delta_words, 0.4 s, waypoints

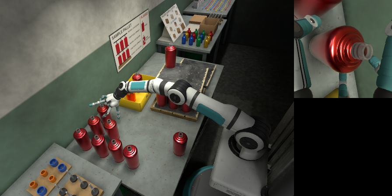R -370 902 866, -71 70 -6, -8 0 100, 112, tips 0 -67 147, 110 -36 132, 37 51 147, -37 50 147, -113 -36 129. Base. Camera 1040, -5 69 73, 100 8 0

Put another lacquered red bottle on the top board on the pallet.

R down 17 tipaway 0 close 30t500513500i503499497m489486500r511486500l500500501 B500500500
